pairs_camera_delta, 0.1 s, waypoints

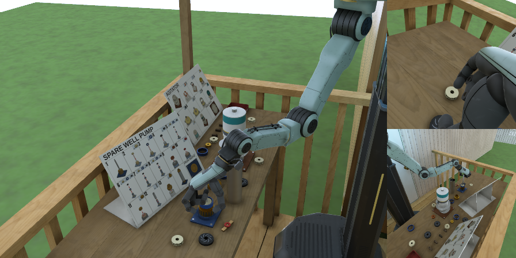R 37 278 1251, 5 99 13, -100 4 2, 33, tips 21 20 133, 21 92 134, 8 53 89, -13 48 80. Base. Camera 994, -4 -87 -50

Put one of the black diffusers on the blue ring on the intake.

position x=+4 y=+63 z=+34 rotation rx=-0.1 ry=+0.1 rz=+0.5 grip=+1 index index_x=+0 index_y=+0 index_z=+1 middle middle_x=+0 middle_y=+0 middle_z=+0 ring ring_x=-1 ring_y=+0 ring_z=-1 | base forward=+0 left=+0 turn_left=+0.0
